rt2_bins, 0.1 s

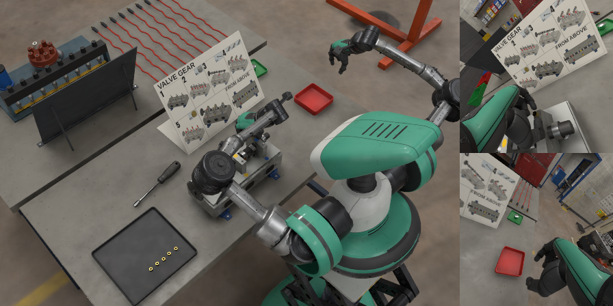R 472 -401 251, -1 0 -100, 97 -26 -1, 22, tips 15 21 124, 16 72 125, 6 44 74, -10 40 66, -21 39 60. L 498 -5 154, 0 1 -100, -97 -25 0, 8, tips 17 -30 106, 18 -63 108, 6 -43 71, -10 -42 61, -22 -40 55. Base. Camera -257 697 1404, 47 -38 -80, -65 -76 -2

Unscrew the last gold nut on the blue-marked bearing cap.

0 128 128 128 128 128 128 196 128 128 128 128 128 128 128 128 128 128 128 128 128 128 128 128 128 128 128 128 85 235 128 128 128 128 128 128 128 128 128 128 128 128 128 128 128 128 128 128
